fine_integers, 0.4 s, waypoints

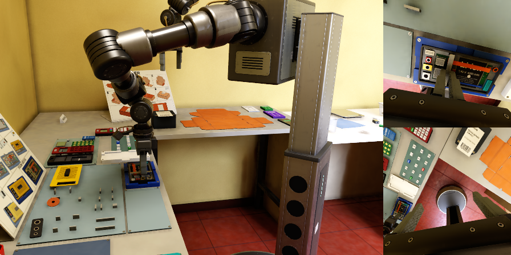R 526 -43 335, 0 0 -100, 0 -100 0, 110. L 336 372 28, 0 0 -100, 72 -69 0, 9. Base. Camera -372 1175 476, 52 -81 -27, -84 -54 2
52550,-4254,33495,31406,2,-8,11000,33646,37231,2843,-28889,-12285,14,879,0,0,0

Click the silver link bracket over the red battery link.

52549,-4262,33498,31410,4,-10,11000,33631,37215,2672,-28792,-12519,-18,2379,-13,2,5
